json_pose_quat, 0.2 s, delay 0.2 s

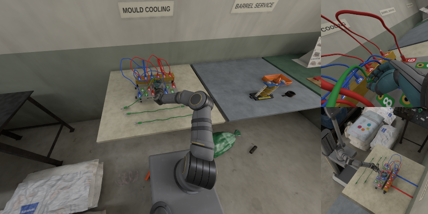R 718 85 113, 84 51 -19, 52 -86 -1, 7, tips 13 30 104, 20 50 105, 5 50 104. Base. Head -9 52. Camera 13 146 675, 62 -9 -78, -15 -99 0
{"arm": {"position": [0.718, 0.085, 0.113], "rotation": [0.173, -0.743, -0.205, -0.614], "gripper": 0.007, "thumb": [0.013, 0.030, 0.104], "index": [0.020, 0.050, 0.105], "middle": [0.005, 0.050, 0.104]}, "base": [0.000, 0.000, 0.000], "head": [-0.149, 0.899]}

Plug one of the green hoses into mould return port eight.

{"arm": {"position": [0.692, 0.089, 0.117], "rotation": [0.170, -0.743, -0.201, -0.615], "gripper": 0.000, "thumb": [0.015, 0.044, 0.099], "index": [0.019, 0.041, 0.102], "middle": [0.005, 0.044, 0.101]}}
